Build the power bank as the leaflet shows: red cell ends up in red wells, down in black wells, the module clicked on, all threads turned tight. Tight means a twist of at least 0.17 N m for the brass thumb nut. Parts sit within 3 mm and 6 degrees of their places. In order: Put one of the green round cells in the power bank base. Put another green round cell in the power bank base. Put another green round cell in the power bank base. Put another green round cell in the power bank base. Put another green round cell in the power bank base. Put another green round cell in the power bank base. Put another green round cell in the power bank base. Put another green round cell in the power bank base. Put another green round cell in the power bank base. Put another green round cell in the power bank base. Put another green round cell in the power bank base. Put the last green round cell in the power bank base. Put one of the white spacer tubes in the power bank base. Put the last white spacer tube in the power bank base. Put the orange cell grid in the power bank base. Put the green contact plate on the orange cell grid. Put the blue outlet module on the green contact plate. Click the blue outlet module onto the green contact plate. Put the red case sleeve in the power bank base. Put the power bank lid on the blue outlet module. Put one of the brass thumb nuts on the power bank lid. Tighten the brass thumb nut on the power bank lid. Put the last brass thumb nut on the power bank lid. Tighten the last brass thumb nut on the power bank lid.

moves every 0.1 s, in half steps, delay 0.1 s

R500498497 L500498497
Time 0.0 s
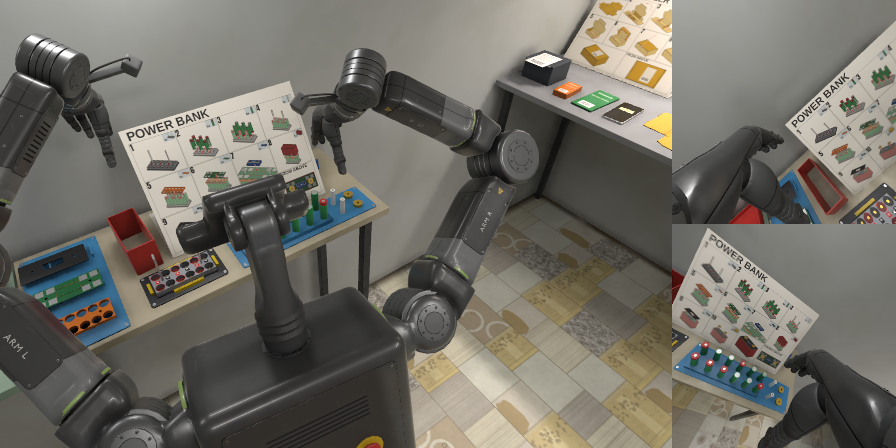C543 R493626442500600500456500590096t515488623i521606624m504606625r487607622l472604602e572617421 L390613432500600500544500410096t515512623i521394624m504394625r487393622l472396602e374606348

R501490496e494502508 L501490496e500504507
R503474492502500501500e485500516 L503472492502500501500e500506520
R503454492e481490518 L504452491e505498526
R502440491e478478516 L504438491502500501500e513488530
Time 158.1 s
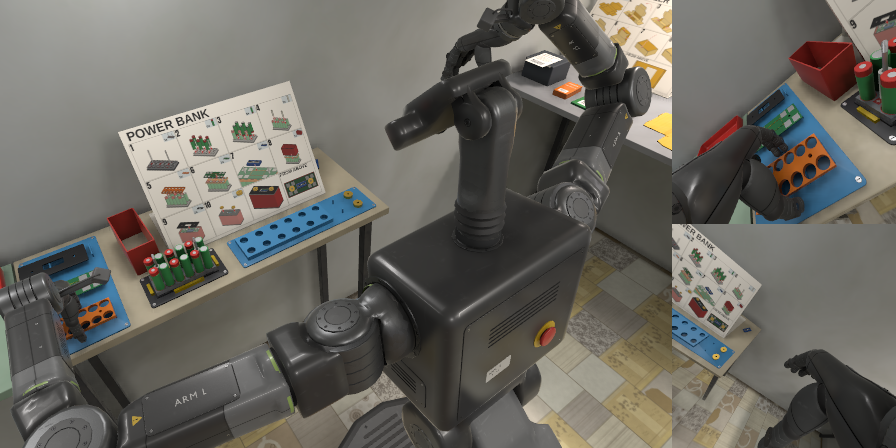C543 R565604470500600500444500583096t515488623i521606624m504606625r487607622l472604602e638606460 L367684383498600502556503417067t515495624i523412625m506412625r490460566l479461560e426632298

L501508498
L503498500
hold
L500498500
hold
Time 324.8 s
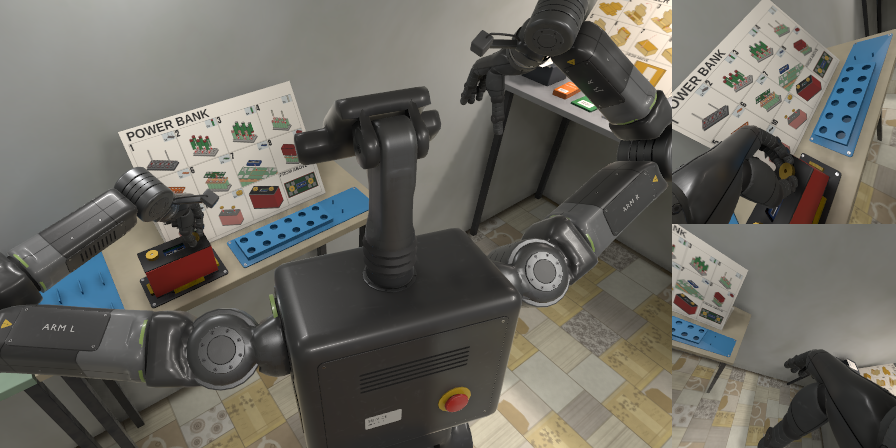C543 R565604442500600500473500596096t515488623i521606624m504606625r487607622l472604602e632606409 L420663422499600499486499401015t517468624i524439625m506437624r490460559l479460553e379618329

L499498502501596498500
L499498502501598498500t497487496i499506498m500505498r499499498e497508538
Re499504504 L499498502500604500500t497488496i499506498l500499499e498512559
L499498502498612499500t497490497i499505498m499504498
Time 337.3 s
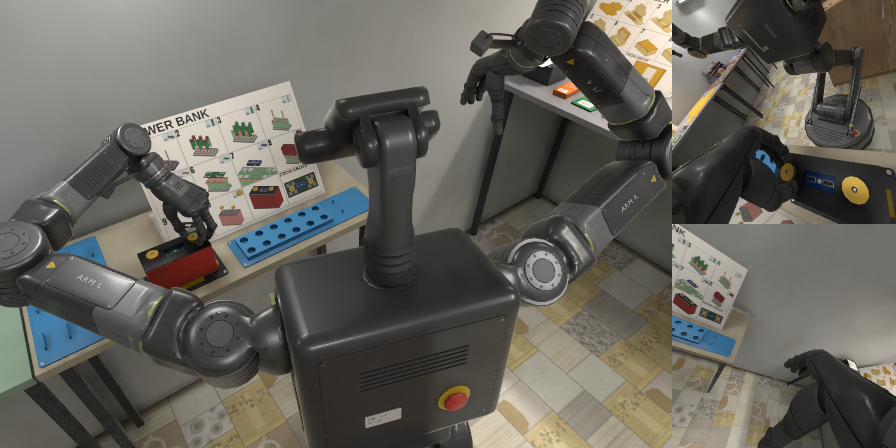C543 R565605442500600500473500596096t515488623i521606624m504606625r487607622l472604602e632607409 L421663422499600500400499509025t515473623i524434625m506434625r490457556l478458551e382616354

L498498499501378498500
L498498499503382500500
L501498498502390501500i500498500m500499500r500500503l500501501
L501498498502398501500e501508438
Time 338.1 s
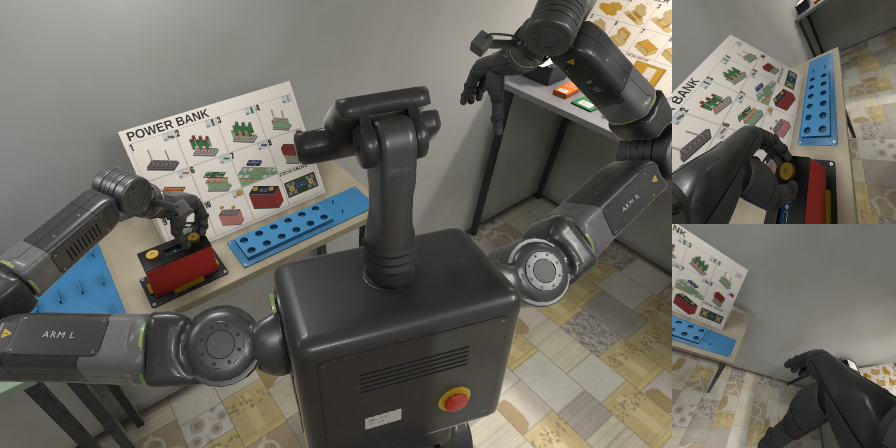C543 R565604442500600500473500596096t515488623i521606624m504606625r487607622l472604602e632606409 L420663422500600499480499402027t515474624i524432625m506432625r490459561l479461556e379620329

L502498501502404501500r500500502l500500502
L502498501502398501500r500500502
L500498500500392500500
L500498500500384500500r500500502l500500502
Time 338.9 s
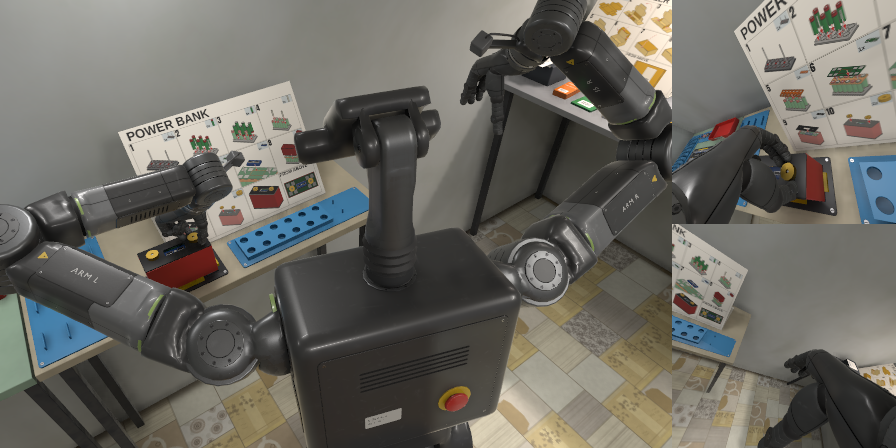C543 R565605442500600500473500596096t515488623i521606624m504606625r487607622l472604602e632606409 L420663422501600501597500474028t515475624i524432625m506432625r490459565l478461559e388604362

L500498497499446502500r500501501
L500498497
hold
hold
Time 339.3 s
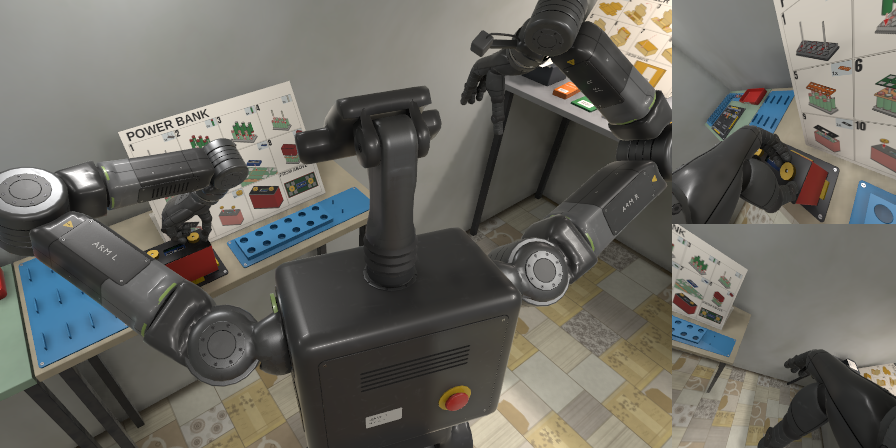C543 R566604442500600500473500596096t515488623i521606624m504606625r487607622l472604602e632606409 L420663422500600500600500498028t515475624i524432625m506432625r490460566l478461559e392599367

Lt500498500i500502500m500501500
L500498497t500496500i500505500m500504500
hold
L497498498t500497500i500504500m500504500
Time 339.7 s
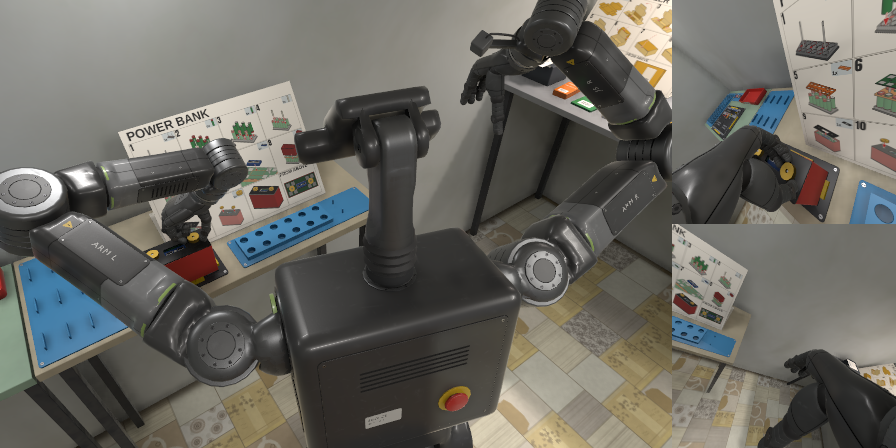C543 R566605442500600500473500596096t515488623i521606624m504606625r487607622l472604602e632606409 L420663422500600500600500497023t515473624i524435625m506435625r490460566l478461559e392599367

Lt500497500
Lt500493498i499504499m500502499
Lt502476492i498512496m500510496r500499498l501500498
Lt504470487i497515494m500512494r500500497
Lt504471488l501499497
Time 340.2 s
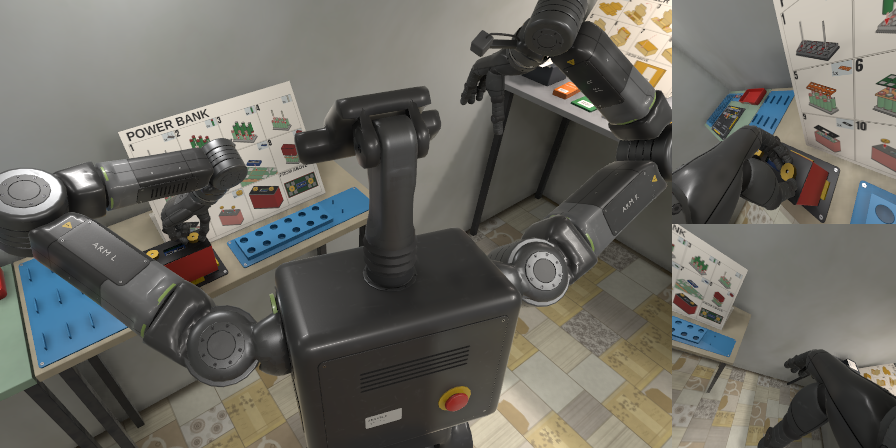C543 R566605442500600500473500596096t515488623i521606624m504606625r487607622l472604602e632606409 L420663422500600500600500497016t514470624i524438625m506439624r490460565l479461558e392599367

Lt504473490m499510496r500500497
L500498497500508500500t504472488i498515494m499510495r500500497l500500498
L498498499500546500500t504472489m499510496r500500497l500500498
L498498499500588500500t504476490i498513495m500508496r500500497l500500498e461520426
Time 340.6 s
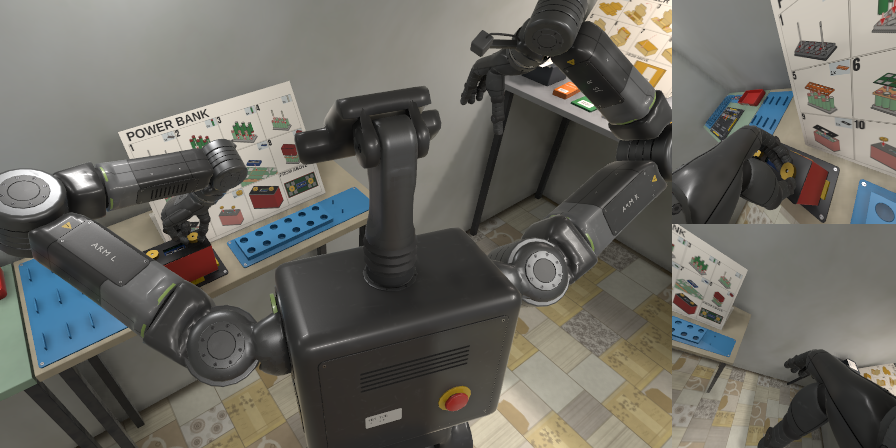C543 R566605442500600500473500596096t515488623i521606624m504606625r487607622l472604602e632606409 L420663422500600500599500486015t514469623i523438625m505440623r490460561l479460555e390600365

L500498497500614500500t503478492i498512496m500507497l500499498
L500498497500620500500t503480493i499511496m500506497r500499497l500499498
L498498499500618500500t502482494m500506498l500499498e459562379
L498498499500612500500t502483495i499511497m500505498l500499498
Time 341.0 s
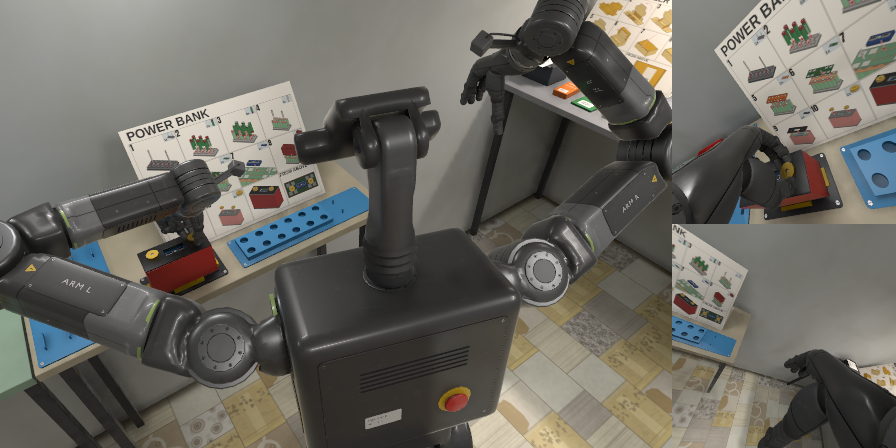C543 R565604442500600500473500596096t515488623i521606624m504606625r487607622l472604602e632606409 L420663422500600499560500420015t515469623i524437625m505439624r490459558l478459552e381609344

L501498498500608500500i498510497r499499499
L501498498500602500500t501484495
L501498498501598498500r499499499
L500498500501596498500t501485495r500499499
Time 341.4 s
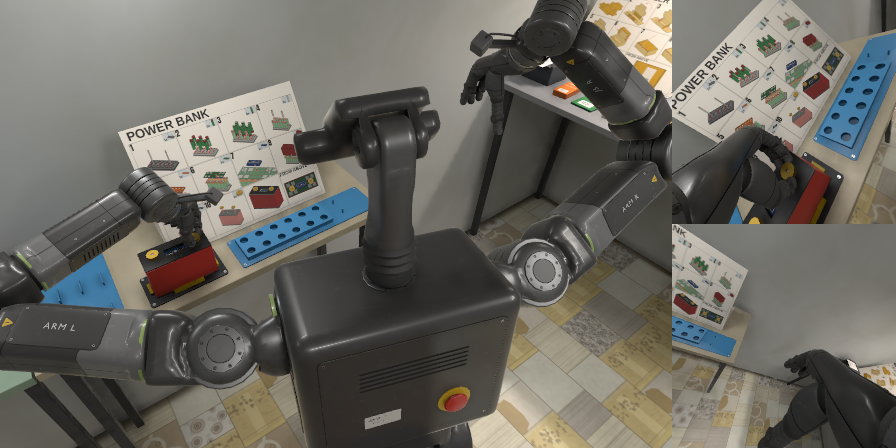C543 R565604442500600500473500596096t515488623i521606624m504606625r487607622l472604602e632606409 L420663422499600500493500400016t515469624i524437625m505439624r490458557l478458551e379619330

L500498500500594500500t502483494i498511496m500506497e501502498
L500498500500594500500t502482494i498512496r500499499
L501498498500596500500t502479493i498514496m500509497e497500538
L501498498500600500500t502477492i498515495m500510497
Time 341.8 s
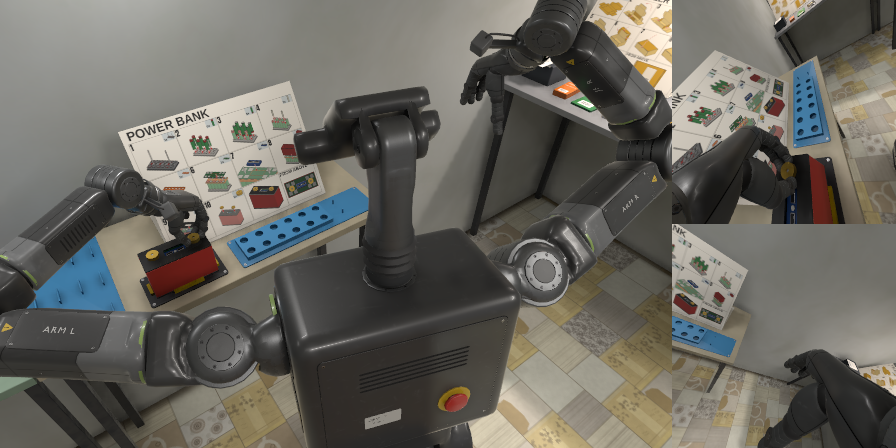C543 R565604442500600500473500596096t515488623i521606624m504606625r487607622l472604602e632606409 L420663422500600500435499424016t515468624i523437625m505439624r490457556l478458551e379619332

L501498498500610500500
L501498498500618500500t501479493i498513496m500509497
L502498497500622500500t501483494i499512497m500507497
L502498497500624500500t500486495i499510497m500506497
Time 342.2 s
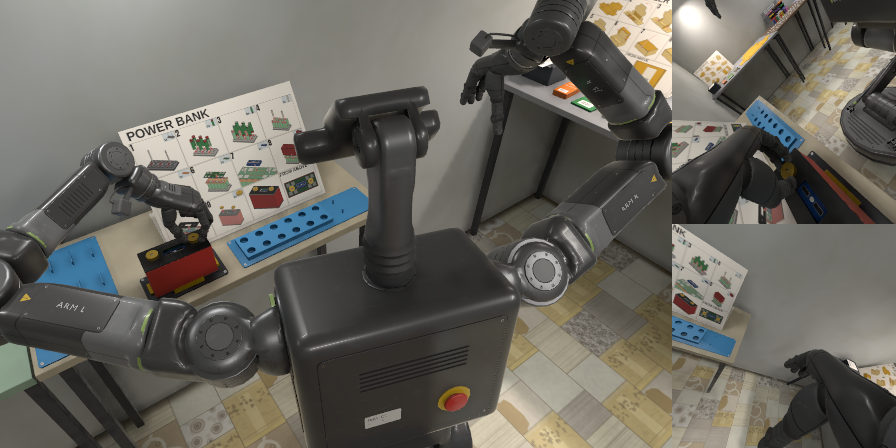C543 R565604442500600500473500596096t515488623i521606624m504606625r487607622l472604602e632606409 L420663422500600500400500491015t515469624i524437626m505439625r490457556l478458551e380618349

L502498497500622500500t500489497i499508498m500504498e532484607
L502498497500608500500t500493498i499505498m500502499e534476591
L500498497500566500500t500498500i500501500m500501500
L500498497499526502500t500499500i500499500m500499500
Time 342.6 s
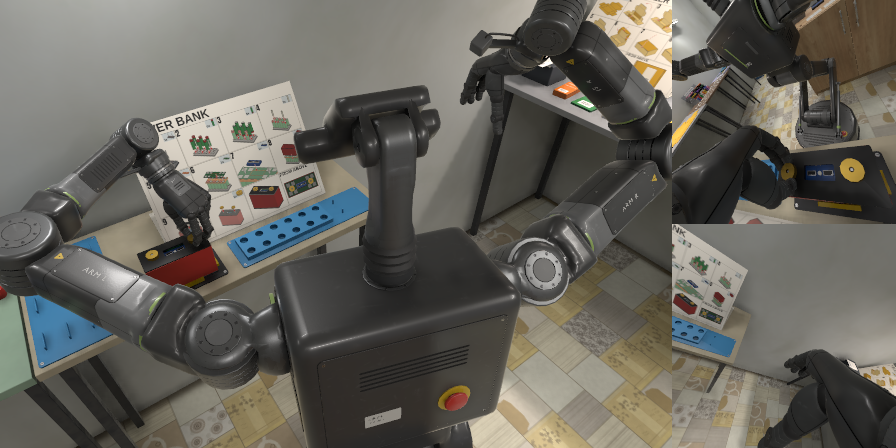C543 R566605442500600500473500596096t515488623i521606624m504606625r487607622l472604602e632606409 L420663422500600500418500557017t515471624i524438625m505439624r490457556l478458551e386615365

Lt500500499i500498500m500498500
L500498497500486500500t500501499i500498500m500498500
L500500497502444501500t500502499i500497500m500497500
L500498497502404501500t500504500i500495500m500495500r500501502l500501501e470506420
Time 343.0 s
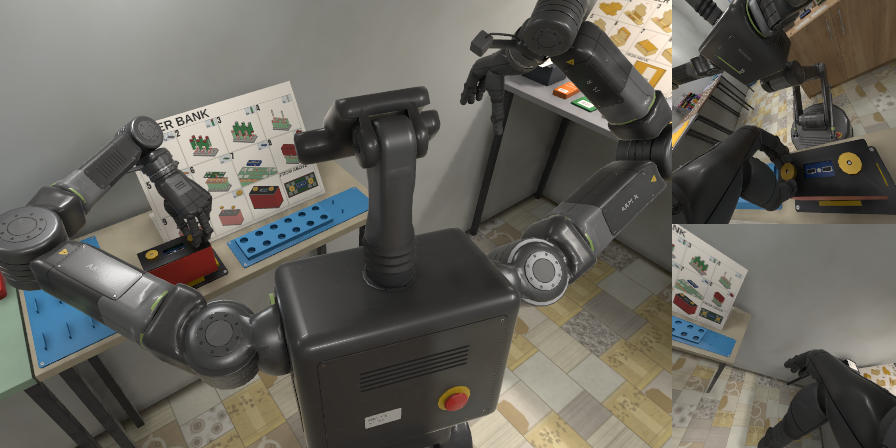C543 R565605442500600500473500596096t515488623i521606624m504606625r487607622l472604602e632606409 L420663422500600500412500547022t515473624i524435626m505437625r490457556l478458551e385615363

L497498498502382501500r500503503l501503503
L498498499501378498500t501502501m501497501r500502506l501502505
L500498497501378498500t500500501m501498501r500501504l500501503e479518394
L501498498501380498500i499500500r500500503l500500502
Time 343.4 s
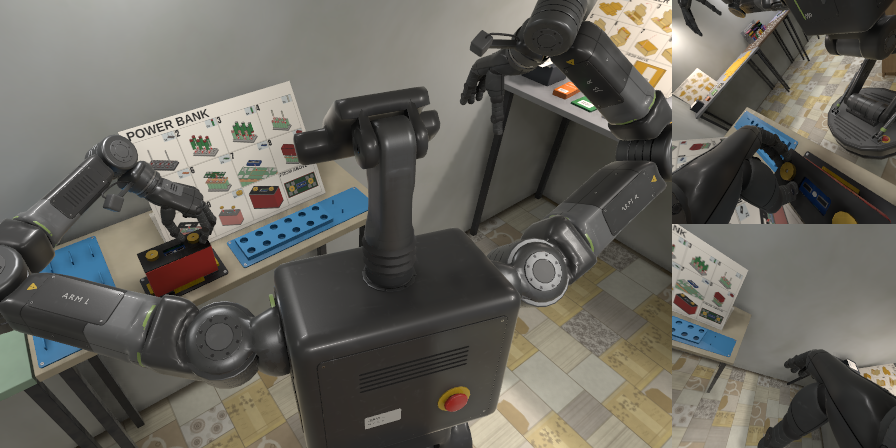C543 R565604442500600500473500596096t515488623i521606624m504606625r487607622l472604602e632606409 L420663422499600499405499468029t515476624i524431625m506432625r490460561l479461555e380618343

L501498498503388500500t500499500r500500502l500500502
L501500498503396500500r500500502
L501498498501400498500r500500502
L500498500501404498500r500500502l501500502
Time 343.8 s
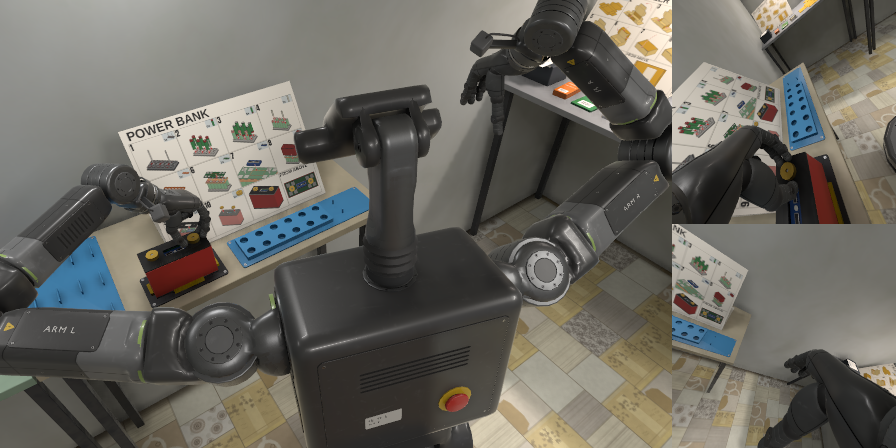C543 R565604442500600500473500596096t515488623i521606624m504606625r487607622l472604602e632606409 L420663422499600500451500413028t515474624i523432625m506432625r490460563l478461557e379621330

Re500502500 L500498500500406500500i501500500r500500502e502490497
L500498500500404500500r500500502
L500498500500402500500l500500501
L502498501500398500500l500500501
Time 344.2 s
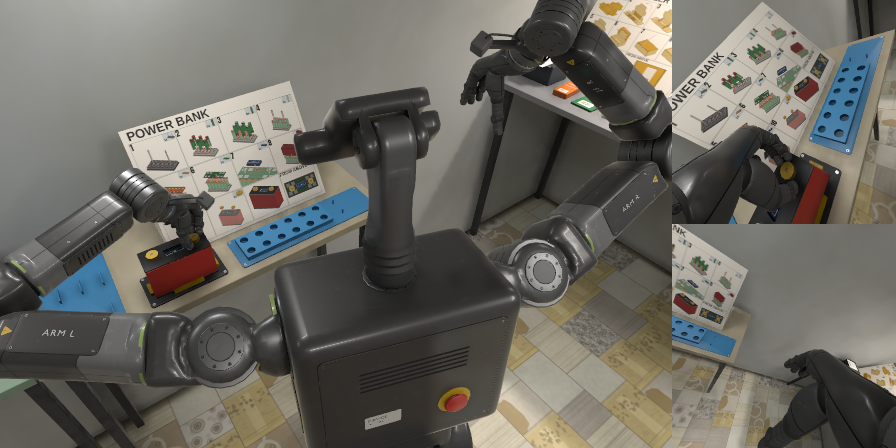C543 R565604442500600500473500596096t515488623i521606624m504606625r487607622l472604602e632606409 L420663422500600500514500401028t515474624i524432625m506432625r490460566l479461559e379618332

L502498501500390500500
L502498501500384500500
L500500500500380500500e537442623
L500500500499378502500
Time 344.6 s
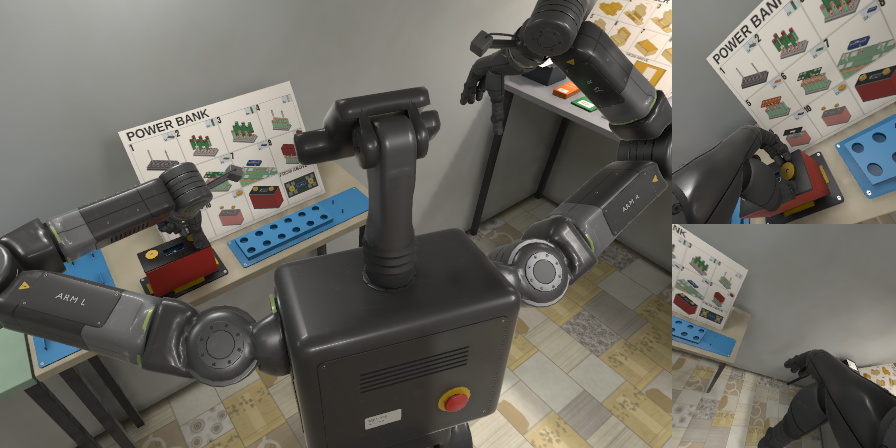C543 R565604442500600500473500596096t515488623i521606624m504606625r487607622l472604602e632606409 L420663422501600500579500439028t515474624i524432625m506432625r490460566l479461559e383609351

L500500500499378502500e557440613
L501498498499406502500e551448581
L501498498499450502500
hold
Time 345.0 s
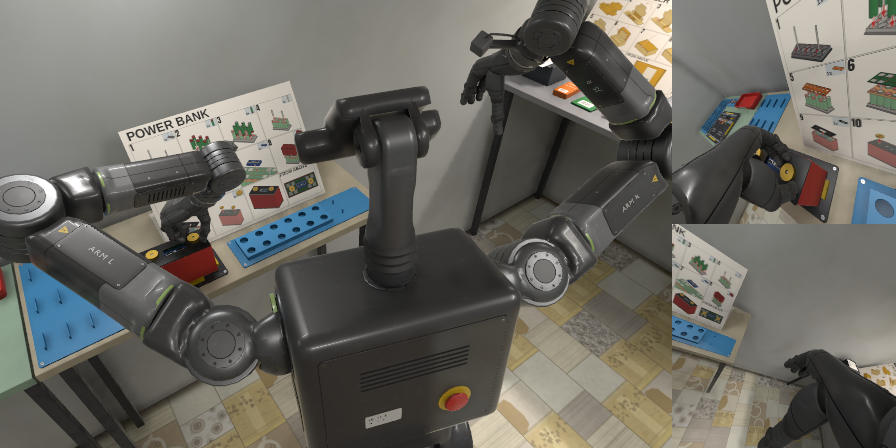C543 R566605442500600500473500596096t515488623i521606624m504606625r487607622l472604602e632606409 L420663422499600501600501496028t515474624i524432625m506432625r490460566l479461559e391599367

hold
hold
L500498497
Lt500497500i500503500m500504500
Lt500495500i500505500m500505500
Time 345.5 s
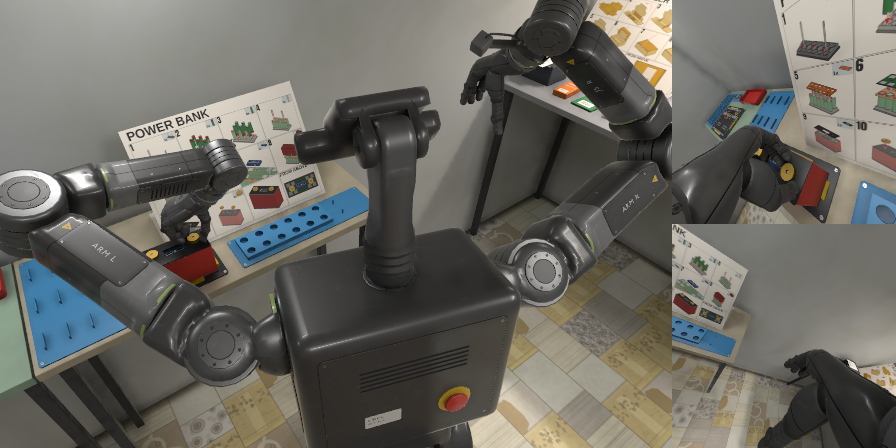C543 R565605442500600500473500596096t515488623i521606624m504606625r487607622l472604602e632606409 L420663422499600500600501497028t515474624i524432625m506432625r490460566l479461559e392599367

Lm500505500
Lt501495499i499503499m500503499
L498498499500510500500t502481494i498508497m499508496r500500498l500500498
L498500499500550500500t503470487i498514495m499514493r500500497l501500497e482502461
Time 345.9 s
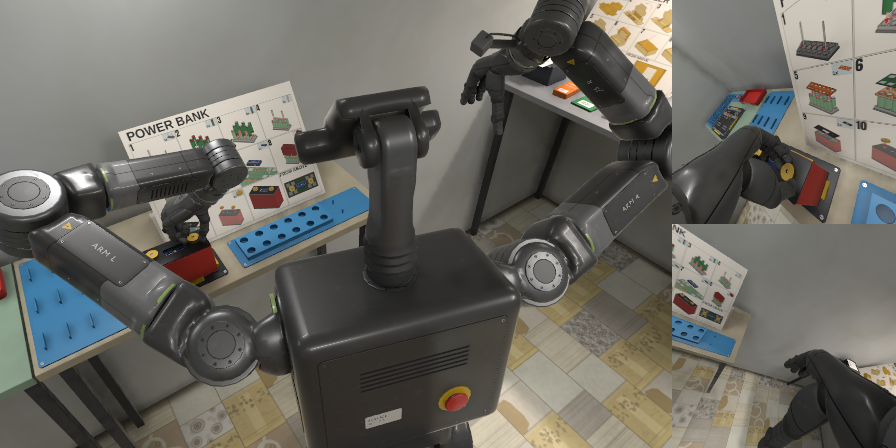C543 R566605442500600500473500596096t515488623i521606624m504606625r487607622l472604602e632606409 L420663422499600500600501496019t515470624i524436625m506437625r490460566l479461559e391600367

L498498499500592500500t503469486i498515494m499514493
L498498496500614500500t503468486i498516495m500515494r500500497l501499497
L497498498500622500500t503470487r500500497
L498498499500618500500t502471487i497515495m500514494l500500498e460562380
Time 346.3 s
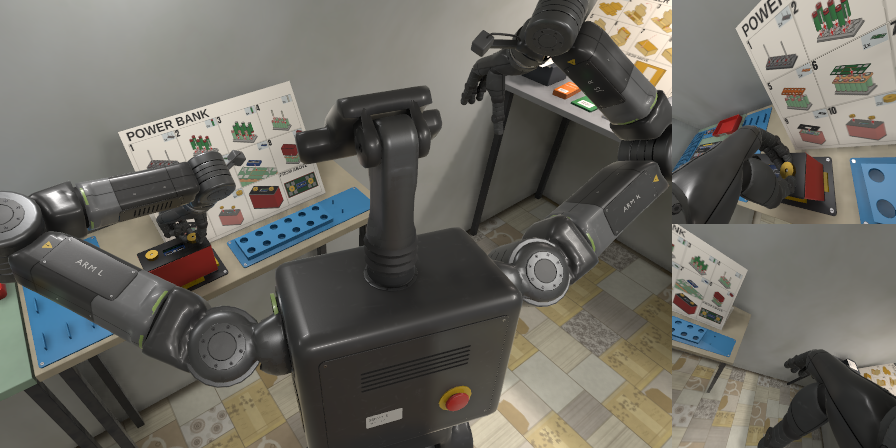C543 R566605442500600500473500596096t515488623i521606624m504606625r487607622l472604602e632606409 L420664422500600499580500440015t516467623i525438625m506438624r490460562l479460556e383606349

L500498500501612498500t501476490i497512496m499511495r500500497l500500498
L500498500501608498500t500482494i498508497m499508497l500500498
L500498500501602498500t500486496i498506498m500506498r500499497l500499498
L501498498500598500500t500489496i499505498m500505498l500499498
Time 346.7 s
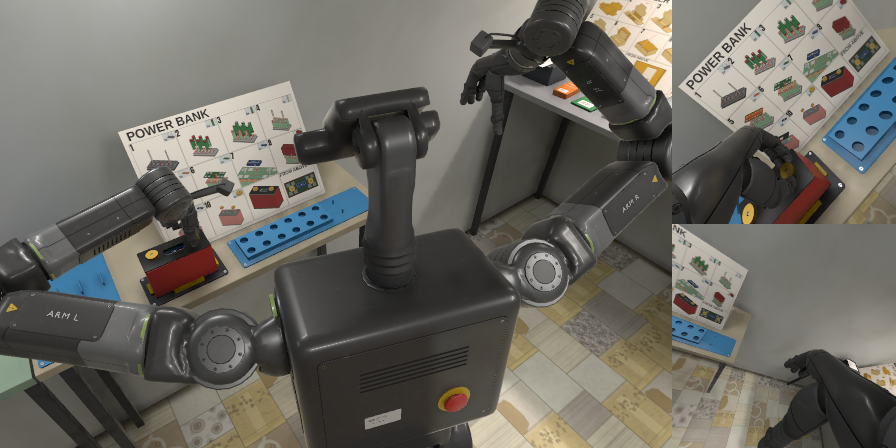C543 R565604442500600500473500596096t515488623i521606624m504606625r487607622l472604602e632606409 L420663422500600499517499401015t515468624i524437625m505438625r490460559l479460553e379617331

L501498498500596500500t500490497m501504498r500499498
L500498500500594500500r500499499l500499499e500502497
L500498500502594501500t500485495i499508498m500507497
L500498500502596501500t501477492i498512497m499511496r499498499e497498538
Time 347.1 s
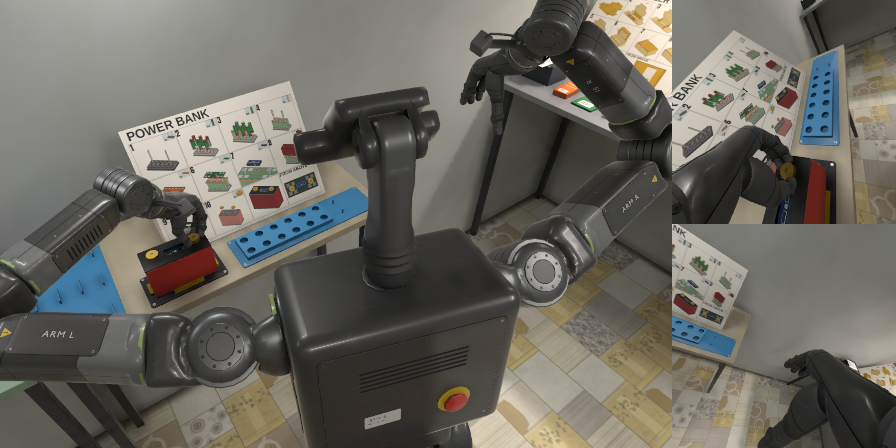C543 R565604442500600500473500596096t515488623i521606624m504606625r487607622l472604602e632606409 L420663422500600499454499411017t515469624i524437625m506437625r490459557l478459551e379619330

L501498498500600500500t501475490i498512496m499511495
L501498498498612499500t501476491i497513496m500511496
L503498500500618500500t501478492i498512496
L503498500500622500500t501480493i498511496m500510496
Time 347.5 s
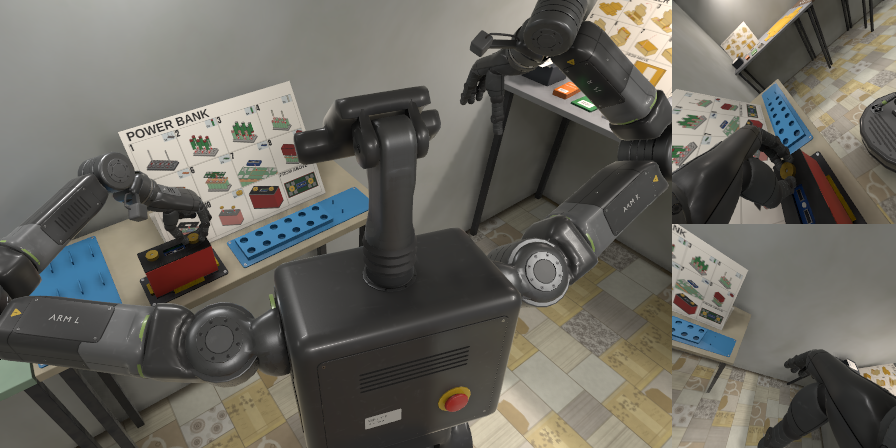C543 R565604442500600500473500596096t515488623i521606624m504606625r487607622l472604602e632606409 L420663422499600499407499463015t515468624i524438625m506438625r490457556l478458551e380618344

L501498498500622500500t501482494i498509497m500508497e525486606
L501498498500624500500t500485496i498507498m500507498
L501498498500606500500t500491498i499504499m500504499e532482587
L502498497500560500500t500498500i500501500m500501500
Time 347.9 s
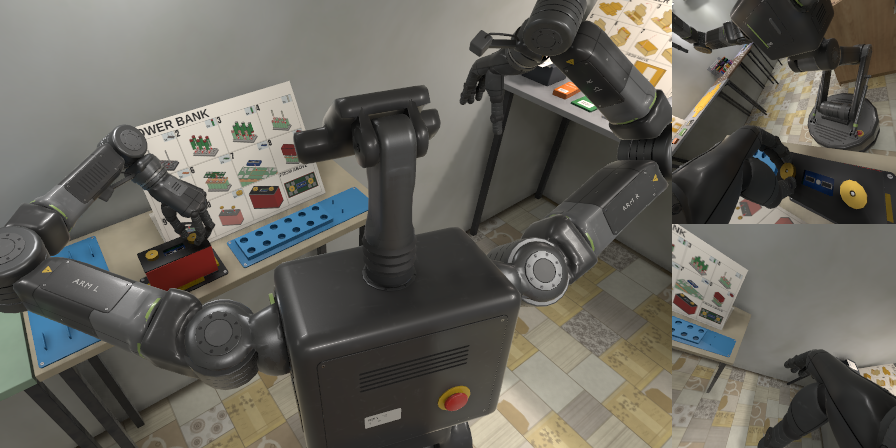C543 R565605442500600500473500596096t515488623i521606624m504606625r487607622l472604602e632606409 L420663422500600500410500543016t515469624i524438625m506438625r490457556l478458551e385616364

L501498496499522502500t500500499i501500500m500499500
L500498497t499501500i500499500m500498500
L500498497500484500500t499501499i500498499m500497499
L500498497500440500500t499501500i500497500m500497500e482500454
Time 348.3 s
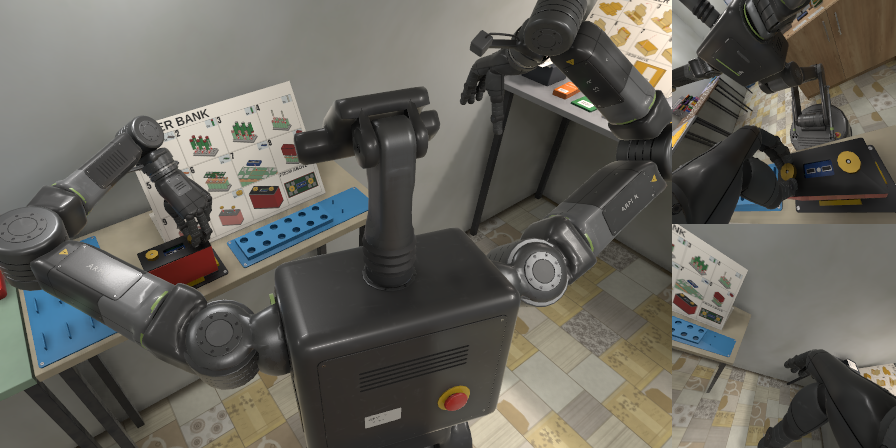C543 R565604442500600500473500596096t515488623i521606624m504606625r487607622l472604602e632606409 L420663422500600500418500558020t515471624i525437625m506437625r490457556l478458551e386615365

L500498497502400501500t500503499i500496500m500496500
L500498497502382501500i500498500
L500500497501378498500
Re501500498 L498498499501378498500t500501500r500501501l500501501e481514396
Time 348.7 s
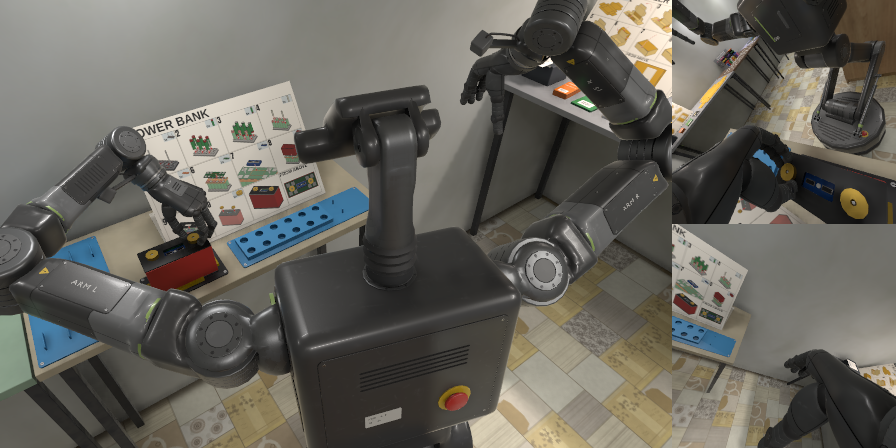C543 R565604442500600500473500596096t515488623i521606624m504606625r487607622l472604602e632606409 L420663422499600500400499496026t515474624i524433625m506433625r490457556l478458551e380617348

L500498500503380500500
L501498498503390500500r500501502
L501498498501398498500i500499500r500500501l500500501
L501498498500402500500r500500502l501500502
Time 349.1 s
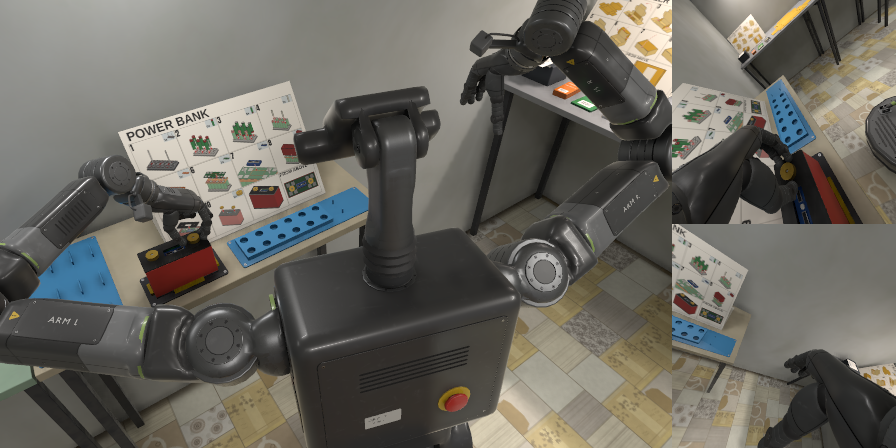C543 R565604442500600500473500596096t515488623i521606624m504606625r487607622l472604602e632606408 L420664422499600500432499426027t515475624i524434625m506432625r490458558l478459552e379620331

L501498498500404500500
L500498500502406501500r500500502e502490494
L500498500503404500500r500500502l500500501
L502498501500402500500l500500502
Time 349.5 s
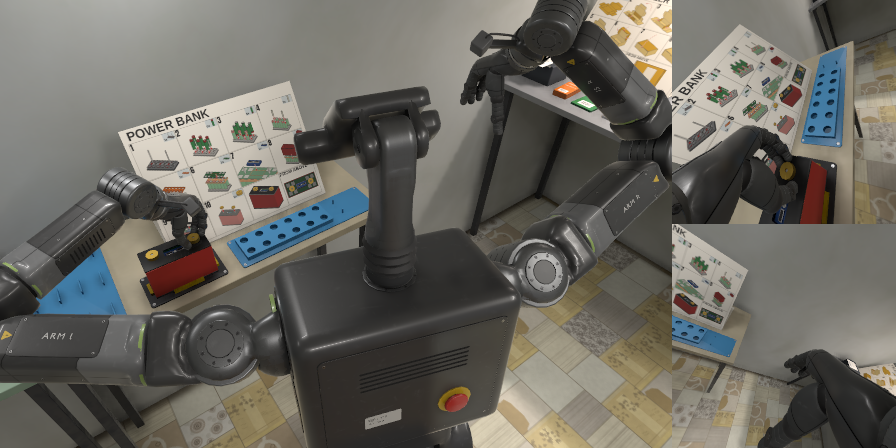C543 R565604442500600500473500596096t515488623i521606624m504606625r487607622l472604602e632606409 L420664422499600500491500400027t515475624i524433625m506432625r490458560l478459554e379619330

L502498501500396500500r500501503
L500498503500388500500t500501501i499498501r500501505l501502505
L500498500500384500500t501494499i499501500m500503499r500501504l501501503
L500498500500380500500t500501500i499499500m501500500r500500503l501501503e536446622
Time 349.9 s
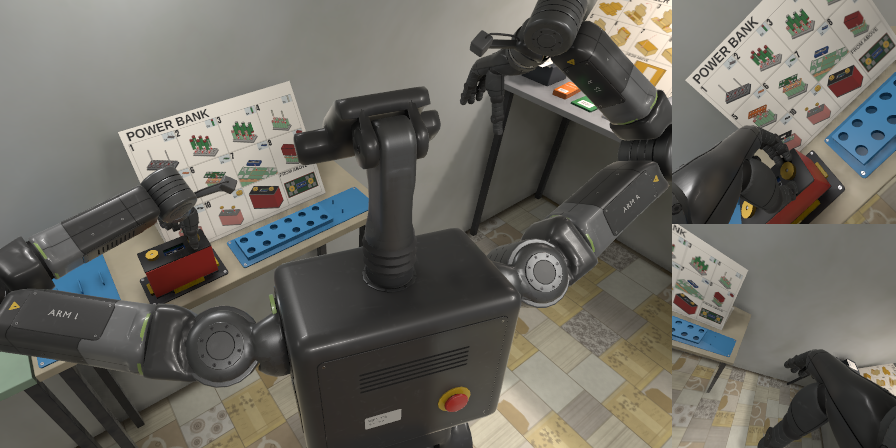C543 R565604442500600500473500596096t515488623i521606624m504606625r487607622l472604602e632606409 L420663422500600500559500419028t515475624i524432625m506432625r490459564l478461558e381611346

L500498500500378500500t500501500m501499500r500500501
L501498498499378502500t500503501e559438612
L501498498499412502500e551446576
L501496498499454502500
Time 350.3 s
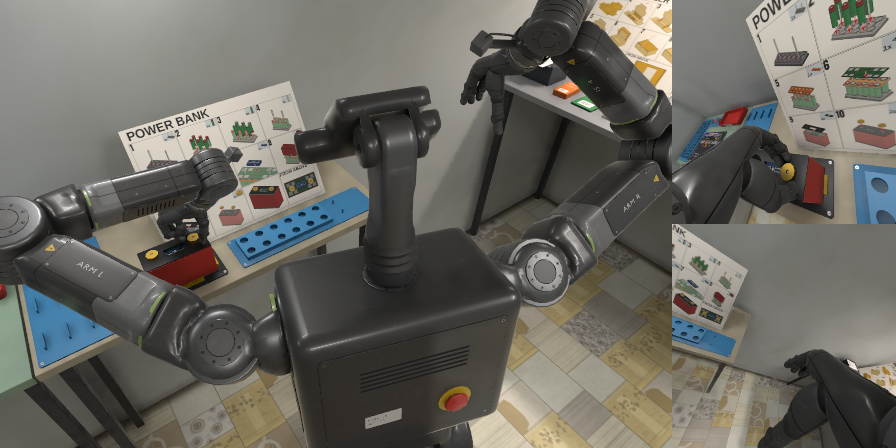C543 R565605442500600500473500596096t515488623i521606624m504606625r487607622l472604602e632606409 L420663422500600501599500486028t515475624i523431625m507432625r490460566l479461560e390600366

L500498497
L498500496
hold
hold
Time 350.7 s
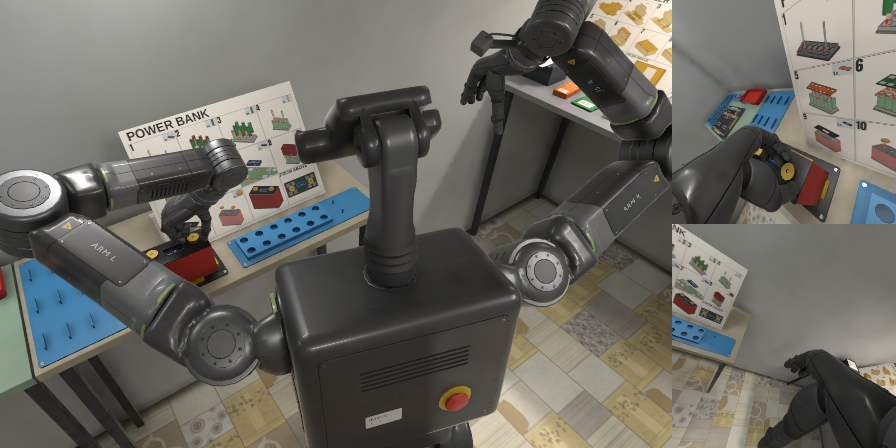C543 R565604442500600500473500596096t515488623i521606624m504606625r487607622l472604602e632606408 L420663422500600500600500497029t515475624i523431625m507432625r490460566l479461560e391600367

Lt500498500
L500500500t500494500i500503500m500504500
hold
L500498500500508500500t500495500i500503500m500504500
L498500499500546500500t500499500i500503501m500504501e484504465
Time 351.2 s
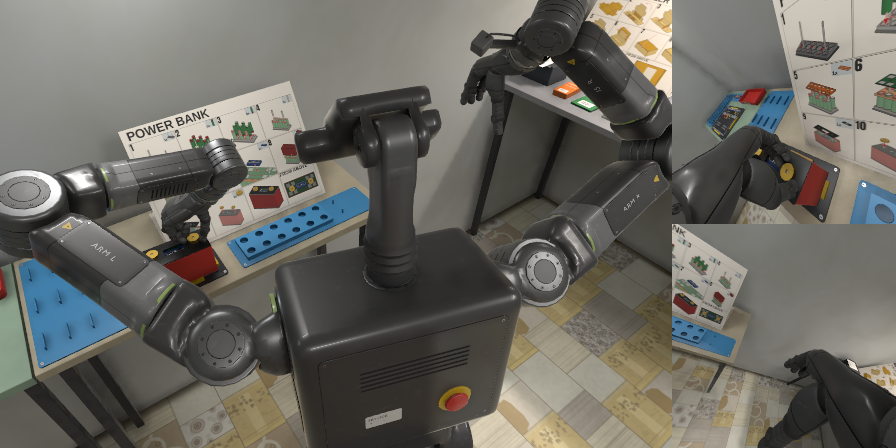C543 R566605442500600500473500596096t515488623i521606624m504606625r487607622l472604602e632606408 L420663422500600500600500497022t515471625i523434625m507435625r490460566l479461560e391600367

L498500499500588500500i500503500m500499500
L498500496500614500500t500501500i500504500m500499500
L498500496500620500500t499489497i500504499m499505498e452552384
L500500497500618500500t501472490i499511496m499515494r500500497l500500498
